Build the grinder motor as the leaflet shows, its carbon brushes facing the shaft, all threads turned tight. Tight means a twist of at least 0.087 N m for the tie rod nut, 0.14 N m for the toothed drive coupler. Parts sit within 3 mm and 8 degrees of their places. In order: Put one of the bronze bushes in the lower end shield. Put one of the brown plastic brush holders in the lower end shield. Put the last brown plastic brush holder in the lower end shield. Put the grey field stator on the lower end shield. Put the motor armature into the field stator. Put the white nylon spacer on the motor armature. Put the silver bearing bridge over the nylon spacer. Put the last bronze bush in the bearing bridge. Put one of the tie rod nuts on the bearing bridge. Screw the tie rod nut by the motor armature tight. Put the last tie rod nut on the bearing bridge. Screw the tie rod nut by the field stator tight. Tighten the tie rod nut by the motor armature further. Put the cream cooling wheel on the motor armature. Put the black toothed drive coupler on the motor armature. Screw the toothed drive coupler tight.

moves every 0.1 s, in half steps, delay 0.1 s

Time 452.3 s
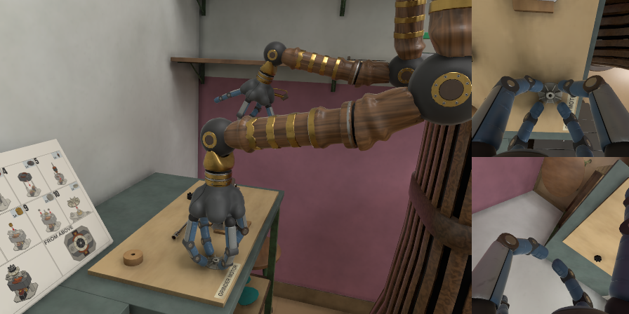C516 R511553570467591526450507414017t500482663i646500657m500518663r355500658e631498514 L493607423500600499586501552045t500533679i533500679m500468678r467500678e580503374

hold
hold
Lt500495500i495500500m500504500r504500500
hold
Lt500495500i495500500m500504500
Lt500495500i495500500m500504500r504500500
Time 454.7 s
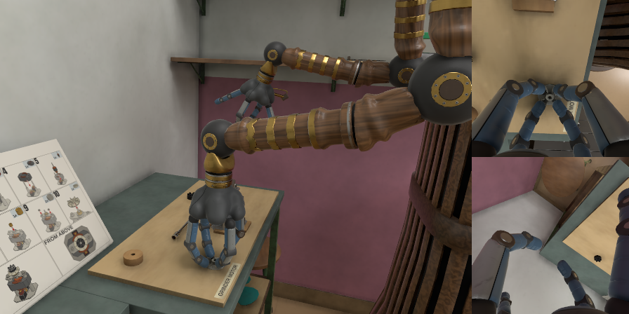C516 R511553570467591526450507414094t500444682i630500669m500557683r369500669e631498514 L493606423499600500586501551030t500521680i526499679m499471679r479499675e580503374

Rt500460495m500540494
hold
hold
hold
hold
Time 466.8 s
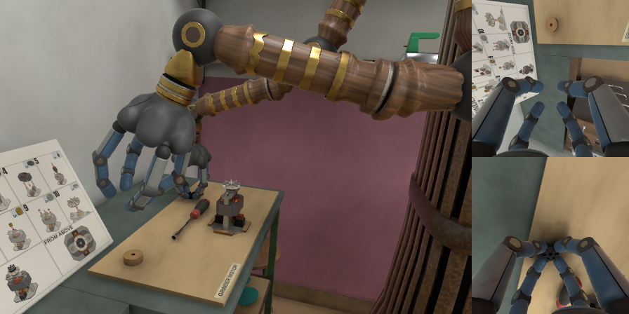C516 R467605518500600500571500430025t500477678i523500678m500522678r478499678e556492484 L457552385458591502581536547042t500531679i531500679m500469679r469500679e590501369

R506448496
R509438491
R519428479
R528420466i480498490m501482491r518502490
R537424454
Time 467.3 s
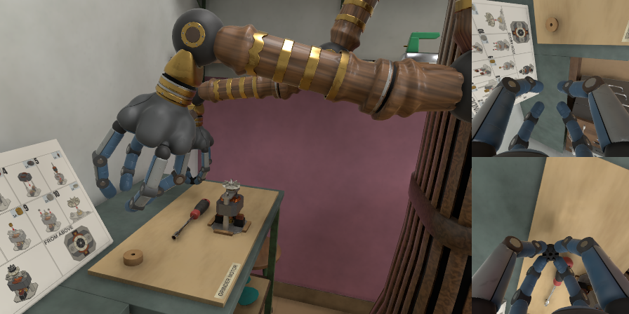C516 R470587514499600500571501430025t500478678i523500678m500522678r478499678e568497482 L457552385458591502581536547042t500531679i531500679m500469679r469500679e590501369

R544432445
R552442435498498498500
R555452429
R557462428498498498500i480500489m498481490
R559468424
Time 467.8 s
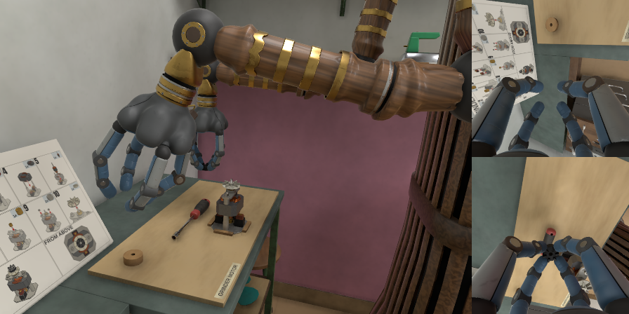C516 R483572496499600501572501431026t500478678i523499679m501523678r479500678e588502488 L457552385458591502581536547042t500531679i531500679m500469679r469500679e590501369

R561476422
R561482424
R555488431498498498500
R546494441
R537502452
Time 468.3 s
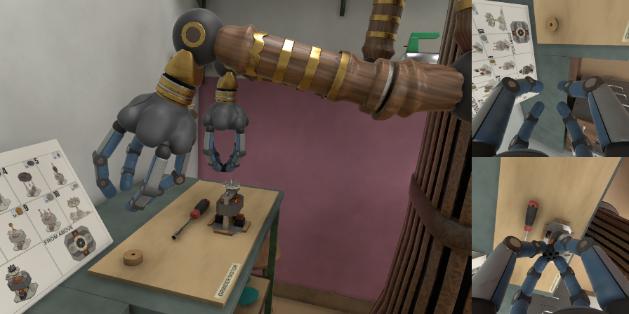C516 R497567477499600501573501431026t500478678i523499679m501523678r479500678e599503498 L457552385458591502581536547042t500531679i531500679m500469679r469500679e589501370

R530506464
R517504481498498498500r517499491e501500510
hold
R504500500
hold
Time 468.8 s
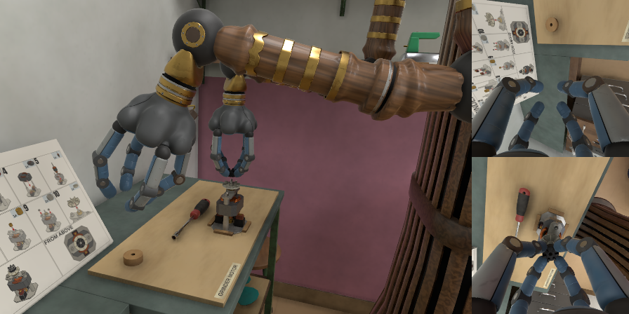C516 R500568472500600500573500432026t500477678i523499678m501523678r479500678e601503500 L457552385458591502581536547042t500531679i531500679m500469679r469500679e589501370

hold
R502504500
R502508500i480501489m498481490
R504510500
R504508500
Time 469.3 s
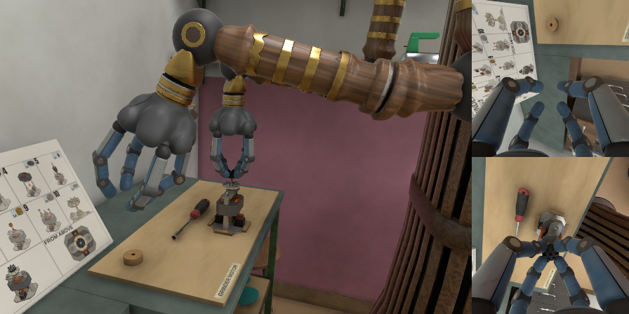C516 R501570471500600500573500432025t500478678i523500679m500523678r478499678e601503500 L457552385458591502581536547042t500531679i531500679m500469679r469500679e589501370

R502506500
R502506500
R502506500t501512494i479499488r517502491
R502506500
R502506500
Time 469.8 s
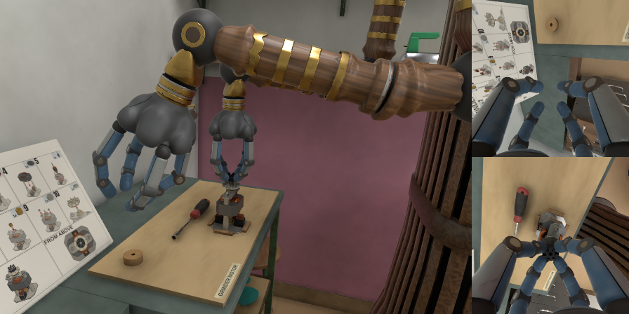C516 R501572471500600500573500432025t500478678i523501678m499522678r478499678e601503500 L457552385458591502581536547042t500531679i531500679m500469679r469500679e589501370

R504504502
R504502502i480498489m501482490
R502502500
hold
hold
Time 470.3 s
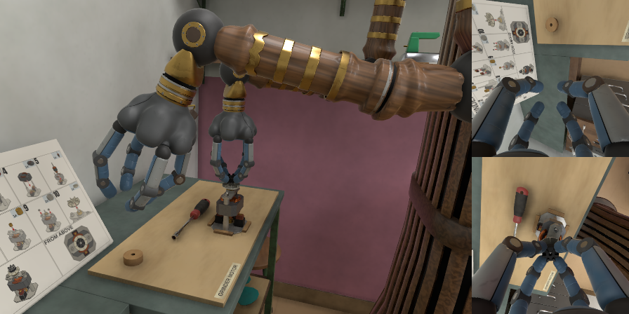C516 R501573471500600500573500432025t500477678i523501678m499522678r478498678e601503500 L457552385458591502581536547042t500531679i531500679m500469679r469500679e589501370

R502506502t501515492i476497486m501479488r521503488
R502510502500508500500t501519489i471497481m501473483r527503484
R502510500500542500500i470497481m501472483r528503483
R504508500500578500500t501519488m501472483
R504508502500594500500
R502508502500598500500
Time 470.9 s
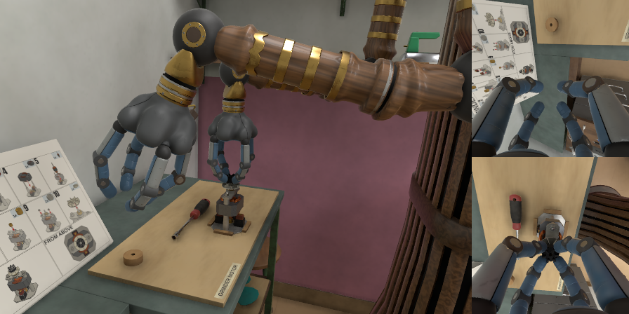C516 R500573471500600500542500409024t500478677i522500678m501522678r479499678e601503500 L457552385458591502581536547042t500531679i531500679m500469679r469500679e589501370

R502508502500598500500
R504508502500598500500
R504508502500598500500
R504508502500598500500
R502508502500598500500
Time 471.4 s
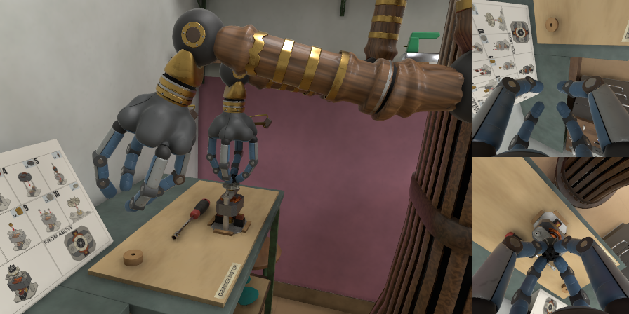C516 R500573471500600500453500412025t500478677i523500678m501522678r479499678e601503499 L457552385458591502581536547042t500531679i531500679m500469679r469500679e589501370

R502508502500598498500
R502508500500598498500
R504508500500598500500
R504508500500598500500
R504508500500598500500
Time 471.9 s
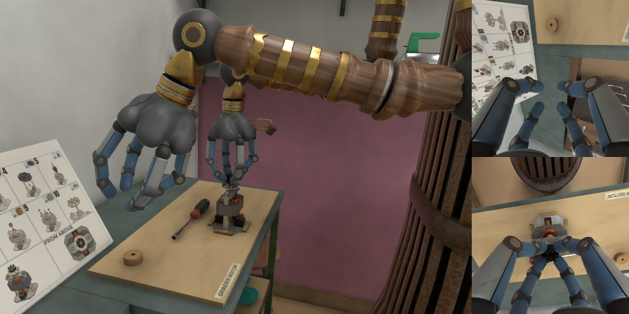C516 R500573472500600500401500484025t500478677i522499678m501522678r479499678e601503498 L457552385458591502581536547042t500531679i531500679m500469679r469500679e589501370

R502508500500596500500e498500504
R502508500500594500500
R502508500498594500500t501520489m498472483r527502484
R502506500498594500500
R502506500500594500500
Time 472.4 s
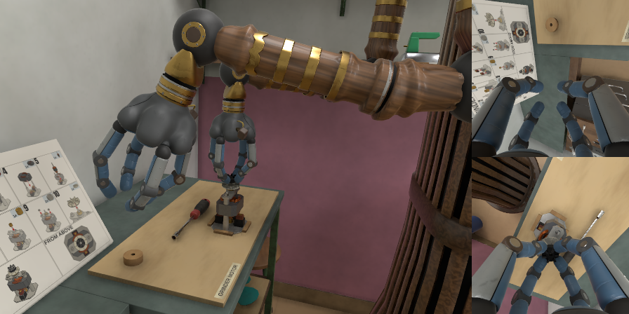C516 R500573472500600500426500567025t500478677i522499678m500522678r479499678e601503498 L457552385458591502581536547042t500531679i531500679m500469679r469500679e589501370

R502508500500594500500
R502508500500594500500
R502506500500594500500t501520488
R502506500500594500500t501520488
R502508500498594500500t501520488
